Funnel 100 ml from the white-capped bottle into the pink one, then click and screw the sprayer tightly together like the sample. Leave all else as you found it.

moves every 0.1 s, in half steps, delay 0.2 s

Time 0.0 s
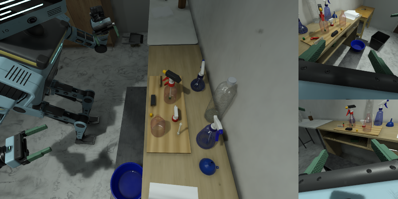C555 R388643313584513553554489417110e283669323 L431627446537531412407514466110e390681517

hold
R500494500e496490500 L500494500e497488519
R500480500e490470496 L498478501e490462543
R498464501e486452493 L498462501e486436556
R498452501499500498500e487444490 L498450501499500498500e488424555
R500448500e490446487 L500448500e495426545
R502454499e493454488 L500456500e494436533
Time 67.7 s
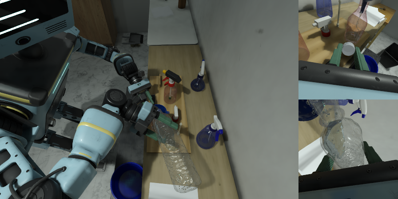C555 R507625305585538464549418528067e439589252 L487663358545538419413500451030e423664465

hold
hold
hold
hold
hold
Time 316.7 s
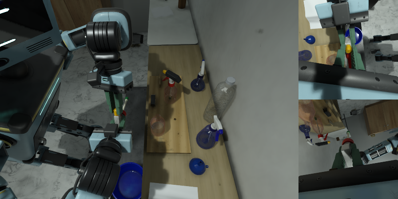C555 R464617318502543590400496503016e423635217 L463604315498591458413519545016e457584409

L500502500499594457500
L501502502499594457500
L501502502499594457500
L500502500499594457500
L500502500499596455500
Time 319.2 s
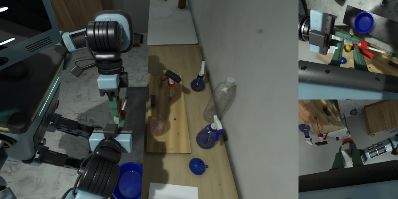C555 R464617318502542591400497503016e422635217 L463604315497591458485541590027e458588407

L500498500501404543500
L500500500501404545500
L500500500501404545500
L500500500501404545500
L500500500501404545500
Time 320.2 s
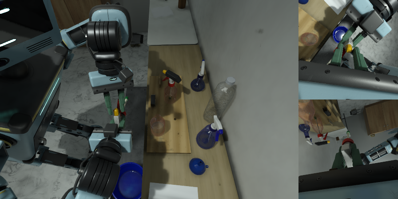C555 R464617318502542591400497503016e423635217 L463604315497591459414477454027e455578411

L500500500501404545500
L500498500501404545500e487470505
L500500500502406542500
L500500500503404544500
L500500500501404545500
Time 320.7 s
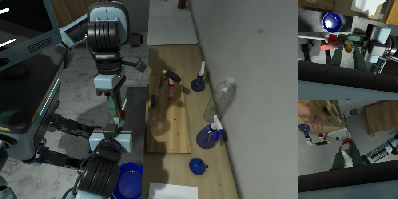C555 R464617318502542591400497503016e423635217 L463604315497591458495458409027e452572412

L502498499501404545500
L500500500501404545500
L500500500502412540500
L500500500502444525500
L500500500500478511500
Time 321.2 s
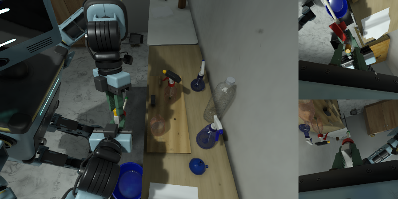C555 R464617318502542591400497503016e423635217 L463604315498591458580477445027e449565413

hold
L500500500500500500473
hold
hold
hold
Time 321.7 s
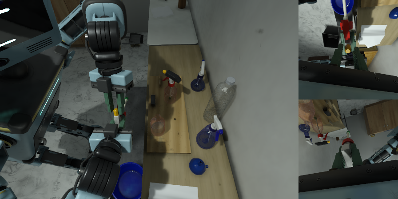C555 R464617318502543590400497503016e423635217 L463604315498591458594488468024e448563413

hold
hold
hold
L500500500499540483500
L500500500498580464500
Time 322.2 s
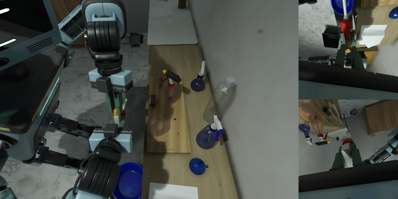C555 R464617318502542591400497503016e423635217 L463604315498591459594488468016e448563413

L501500502499596455500e513524499
L501500502499596455500
L500500500499596455500
L500500500499594457500
L500502500499594457500
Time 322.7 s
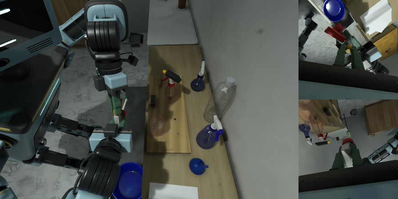C555 R464617318502542591400497503016e423635217 L463604315498591459548465420016e450568413

L500502500499596455500
L500502500499598455500
L500500500498596458500
L500500500498596458500e507518497
L500500500499596455500
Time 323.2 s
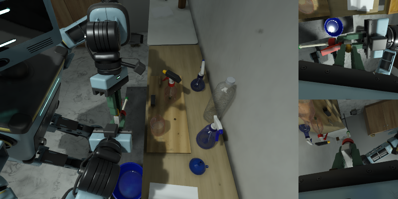C555 R464617318502543590400497503016e423635217 L463604315498591459454462419016e454576411

L500502500499596455500
L500502500497598456500
L500502500498598458500
L500500500499596457500
L500502500499596457500
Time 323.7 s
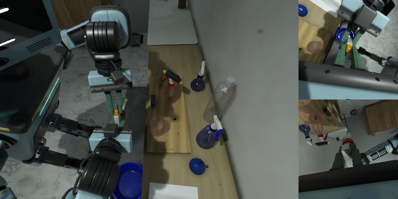C555 R464617318502543590400496503016e423635217 L463604315498591459401493490016e456581410

L500502500499598455500
L501502502499596457500
L500502500499596457500
R500500500500500500500 L500500500500484506500
L500500500
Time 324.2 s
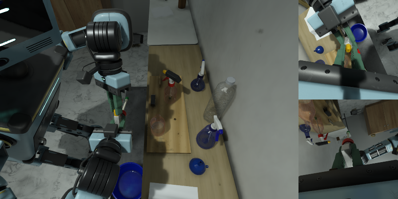C555 R464617318502543590400497504016e422635217 L464604315498591459434530569016e457586408

hold
hold
hold
hold
L500500500499528487500
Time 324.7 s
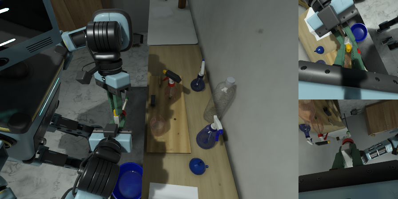C555 R464617318502543590400497504016e422635217 L464604315498591459429528565016e457586408

L500500500499552477500
L500500500499540481500
hold
hold
R500500500501500502500
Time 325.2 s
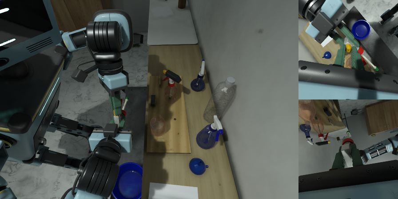C555 R464617318503543590400497504016e422635217 L464604315498591459450535579016e458587407

hold
hold
hold
hold
hold
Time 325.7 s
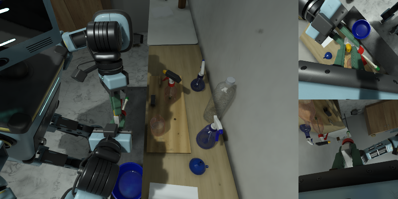C555 R464617318502543590400497504016e422635217 L464604315498591459451535580016e458587407

hold
hold
L500500500500502500520
hold
hold
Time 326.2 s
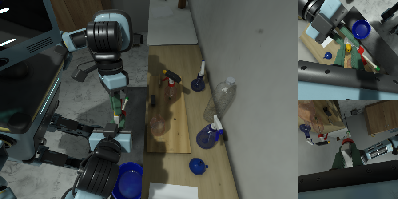C555 R464617318502543590400497504016e422635217 L464604315498591459450535580016e458587407

hold
L500500500
hold
hold
hold
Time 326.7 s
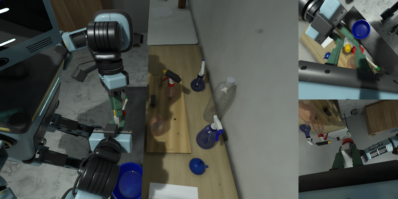C555 R464617318502543590400497504016e422635217 L464604315498591459451535580036e458587407

hold
hold
hold
hold
hold
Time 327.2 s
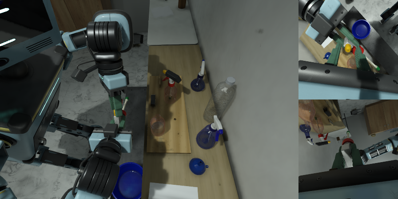C555 R464617318502543590400497504016e422635217 L464604315498591459451535580036e458587407

hold
hold
hold
hold
hold
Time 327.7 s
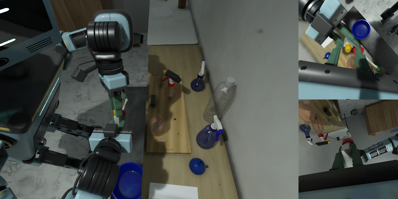C555 R464617318502543590400497504016e422635217 L464604315498591459451535580036e458587407

hold
hold
hold
hold
hold
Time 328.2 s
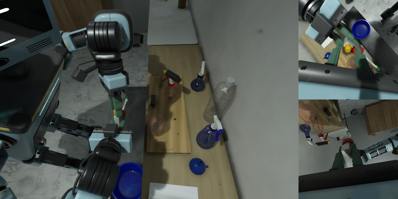C555 R464617318502543590400497504016e422635217 L464604315498591459451535580036e458587407

hold
hold
hold
hold
hold
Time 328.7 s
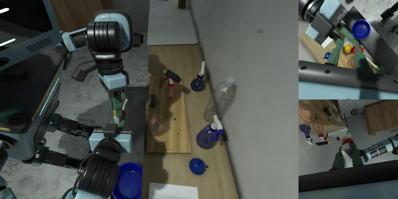C555 R464617318502543590400497504016e422635217 L464604315498591459451535580036e458587407

hold
hold
hold
hold
hold
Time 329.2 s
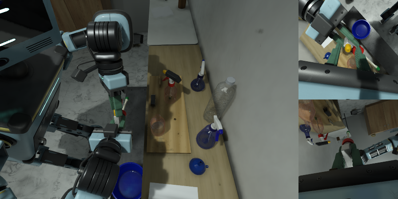C555 R464617318502543590400497504016e422635217 L464604315498591459451535580036e458587407

hold
hold
hold
hold
hold
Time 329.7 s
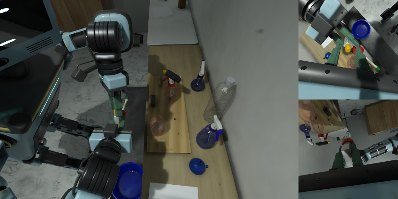C555 R464617318502543590400497504016e422635217 L464604315498591459451535580036e458587407

hold
hold
hold
hold
hold
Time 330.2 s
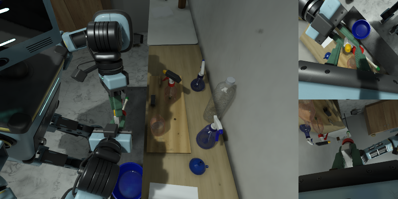C555 R464617318502543590400497504016e422635217 L464604315498591459451535580036e458587407

hold
hold
hold
hold
hold
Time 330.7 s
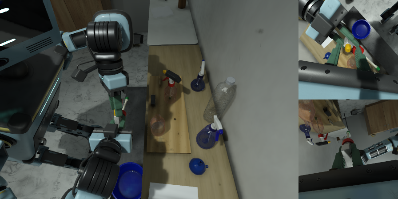C555 R464617318502543590400497504016e422635217 L464604315498591459451535580036e458587407

hold
hold
hold
hold
hold
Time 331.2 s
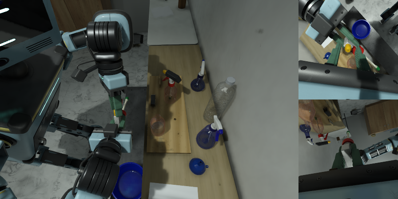C555 R464617318502543590400497504016e422635217 L464604315498591459451535580036e458587407

hold
hold
hold
hold
hold
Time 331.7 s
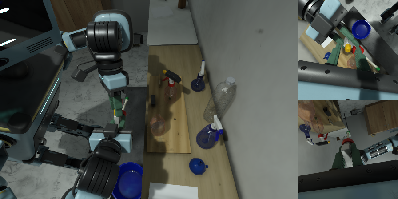C555 R464617318502543590400497504016e422635217 L464604315498591459451535580036e458587407

hold
hold
hold
hold
hold
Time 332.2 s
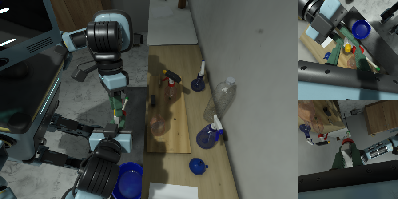C555 R464617318502543590400497504016e422635217 L464604315498591459451535580036e458587407

hold
hold
hold
hold
hold
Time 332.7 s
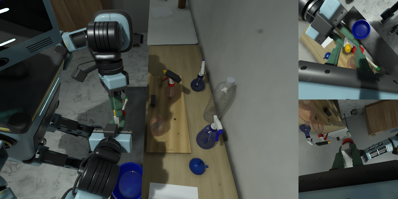C555 R464617318502543590400497504016e422635217 L464604315498591459451535580036e458587407

hold
hold
hold
hold
hold
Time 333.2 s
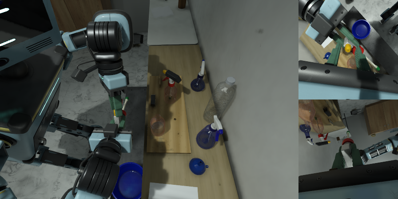C555 R464617318502543590400497504016e422635217 L464604315498591459451535580036e458587407

hold
hold
hold
hold
hold
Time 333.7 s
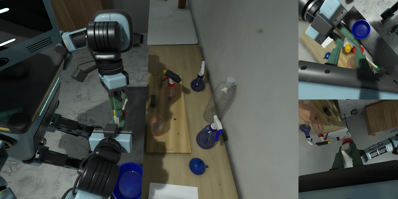C555 R464617318502543590400497504016e422635217 L464604315498591459451535580036e458587407

hold
hold
hold
hold
hold
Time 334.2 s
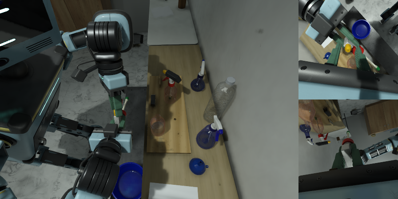C555 R464617318502543590400497504016e422635217 L464604315498591459451535580036e458587407

hold
hold
hold
hold
L501476513498498501500
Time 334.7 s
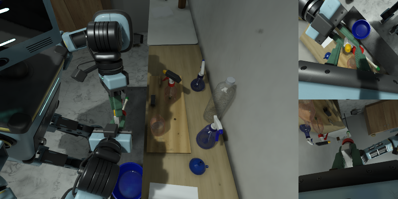C555 R464617318502543590400497504016e422635217 L464604315498591459451535580036e458587407

L503454527496494502540
L512458545484480509540
R500500500499498498500 L521476556470464517540
R503500503497496493500 L529490566461452521540
R504498505496492484500 L532496567459448521530
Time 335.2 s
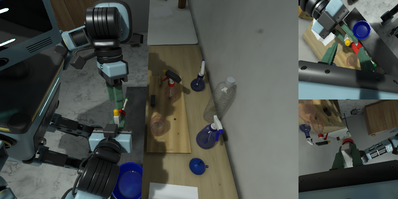C555 R464617318502542591400497504016e422635217 L465597320498589454445538574060e457586413

R506496504494482470500 L534502566458448524500e465554608
R510496504490472454500 L533508564458452524500
R515494509484466441500 L533522560460456523500
R515494511481460434500 L534540557462460524500
R519492509482456431500 L532556552463466526500
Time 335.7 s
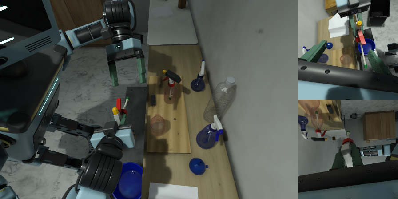C555 R465616318500547588402519491016e426634220 L473596337510566426413542525104e450601442

R519492509483456433500 L530572546462472524500
R517492510483452433500 L532586545462476524500
R517492510483450433500 L531588543464478523500
R517492510485448437500 L528580536470480521500
R516492508483446438500 L524568531475484519500
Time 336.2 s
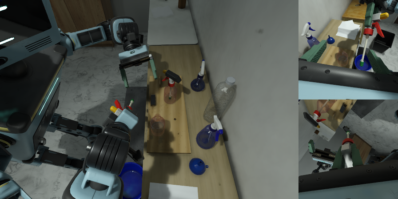C555 R470614321500561579442564450016e436628228 L482613351522541412403520485104e433621460

R516494508484444440500 L518546523481488512500e469526515
R519492509483442442500 L510530513488492507500
R519492509483438444500 L505516507
R516490508484438446500
R516492508483436449500
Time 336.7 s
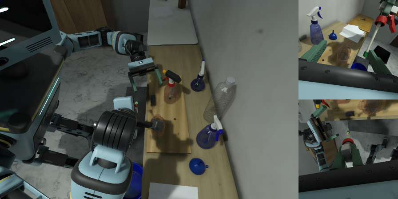C555 R475612324500574568515567427016e443622237 L488628358529526408405500470104e423632466

R516492508484434450500
R517492510483432453500
R519490509483432455500e514454522
R516490508484430457500e511444517
R516490507485428459500e509442516
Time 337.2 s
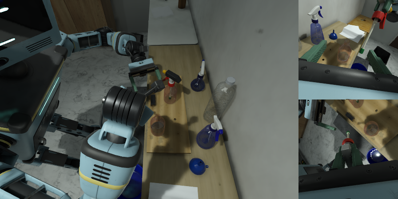C555 R480610326499584554579534449016e449614246 L488629358530526408405500469104e422632466

R516492508484426461500e504444516
R518490508483424464500e505440524
R518490508484424467500e504442524
R518492508483424470500e503452527
R516488508484422472500e500448530
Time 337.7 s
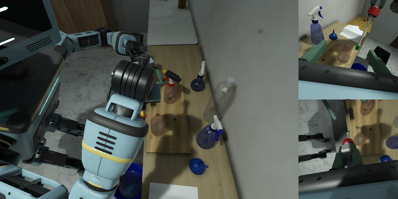C555 R484607328499592540599496511016e451598250 L488629358530526408405500469104e422632466

R516492508483420475500e499448533
R516490508485420478500e497452536
R516490508485420480500e496452538
R518490508484420483500e493452542
R518488508484418483500e496458547
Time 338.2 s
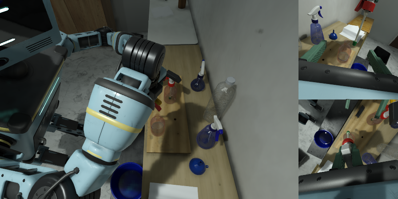C555 R489605330498597524563482575016e451585259 L488629358530526408405500469104e422632466

R517488510484416487500e490458550
R516490508483418490500e491466551
R516490507485426491500e496480547
R515492505489438494500e499492539
R510494504490456496500e497496529
